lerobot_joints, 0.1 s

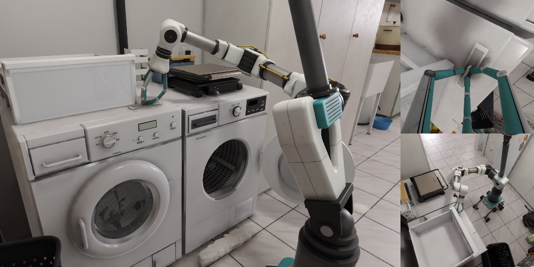R joints 122 22 -76 73 -99 90 64, 783 7 896, 37 13 -92, -91 25 -33, 16, tips 0 -15 198, 13 7 198, -12 7 198. Torso joints 102. Camera -99 724 1215, 59 -71 -38, -77 -64 3
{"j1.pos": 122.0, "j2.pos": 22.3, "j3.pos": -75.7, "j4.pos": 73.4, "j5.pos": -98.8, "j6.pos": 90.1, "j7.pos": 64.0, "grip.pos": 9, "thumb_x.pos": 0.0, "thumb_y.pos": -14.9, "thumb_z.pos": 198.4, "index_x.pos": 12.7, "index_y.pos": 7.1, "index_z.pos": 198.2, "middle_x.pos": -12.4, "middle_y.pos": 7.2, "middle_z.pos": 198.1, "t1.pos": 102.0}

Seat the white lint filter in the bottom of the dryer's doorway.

{"j1.pos": 121.8, "j2.pos": 22.3, "j3.pos": -75.8, "j4.pos": 73.4, "j5.pos": -98.9, "j6.pos": 89.9, "j7.pos": 64.0, "grip.pos": 14, "thumb_x.pos": 0.0, "thumb_y.pos": -18.3, "thumb_z.pos": 199.5, "index_x.pos": 15.7, "index_y.pos": 9.1, "index_z.pos": 199.2, "middle_x.pos": -16.4, "middle_y.pos": 9.2, "middle_z.pos": 199.1, "t1.pos": 102.0}
